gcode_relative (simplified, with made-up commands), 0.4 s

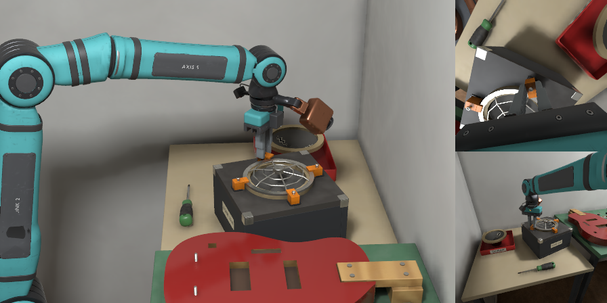R 680 -170 931, 0 0 -100, 94 34 0, 19. Base. Camera -357 -1456 1814, 52 72 -47, 81 -59 -2

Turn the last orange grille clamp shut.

G91 G1 X0.5 Y-2.9 Z0.0 A-0.1 B0.3 C-24.1 S0.0
